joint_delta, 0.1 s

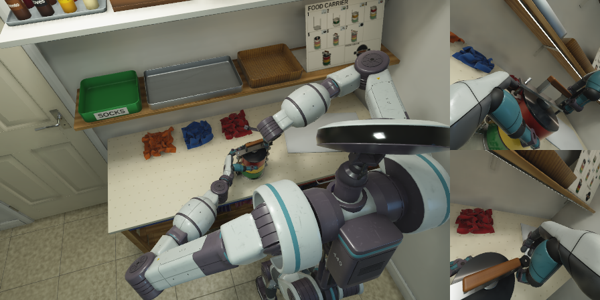R joints 113 22 -111 125 64 -102 145, 535 -5 1019, -1 -1 -100, 75 -66 0, 43, tips 21 26 153, 34 89 155, 9 90 155. L joints 18 61 -43 124 136 11 -11, 517 107 937, 20 -95 -26, -98 -21 0, 112, tips 22 6 154, 30 -127 154, 6 -125 155. Torso joints 529. Base. Camera -160 389 2036, 56 -14 -81, -27 -96 -2

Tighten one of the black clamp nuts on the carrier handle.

R521539467546406597354501t500500500i500500500m500500499 L499499498498499498500485t501486502i500510502m500504501 T502 B500500500
